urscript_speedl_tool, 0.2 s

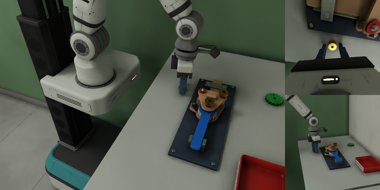R 132 545 684, 0 100 0, -15 0 -99, 41. Base. Camera 562, -1 65 76, 100 1 0

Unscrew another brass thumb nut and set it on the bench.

speedl(in_tool([0.000, 0.000, -0.022, 0.00, 0.00, 0.27]), a=5)
rq_move(160)
set_base([0.000, 0.000, 0.00])
